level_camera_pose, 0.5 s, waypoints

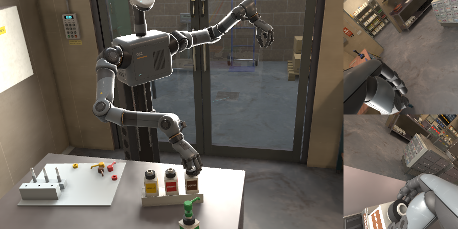R 21 875 1271, -1 100 1, 70 1 -71, 50, tips 17 13 124, 27 80 125, 6 80 125, -13 41 62. L 464 526 1893, 0 100 0, -87 0 49, 5, tips 17 -36 124, 24 -57 125, 6 -57 125, -13 -40 67. Base. Camera 1906, -3 43 90, 100 7 0
R505719568499600501570501429050t500500500i500500500m500500500r500500500 L616632723500600500413500549005t500500500i500500500m500500500r500500500 B500500500

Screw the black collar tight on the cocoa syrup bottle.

R505719567499600501599500516050r500500504 L616632723500600501413500549005
